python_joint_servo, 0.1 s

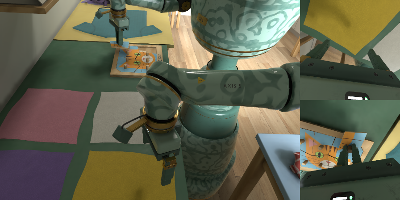R joints 2 8 9 102 144 127 119, 350 -330 824, 0 0 -100, 17 -99 0, 12. L joints 32 46 -42 87 84 -102 57, 438 351 863, -1 0 -100, 0 -100 0, 110. Torso joints 430. Base. Camera 581 631 1307, -30 -70 -65, -94 35 5
right.servo_j([0.039, 0.146, 0.151, 1.775, 2.505, 2.218, 2.069])
right.gripper.move(0.012)
left.servo_j([0.561, 0.799, -0.736, 1.516, 1.468, -1.784, 0.998])
left.gripper.move(0.110)
torso.move(0.430)
base.move(0.000, 0.000, 0.000)

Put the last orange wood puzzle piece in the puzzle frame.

right.servo_j([-0.056, 0.145, 0.168, 1.869, 2.514, 2.226, 2.065])
right.gripper.move(0.007)
left.servo_j([0.561, 0.799, -0.736, 1.515, 1.467, -1.783, 0.998])
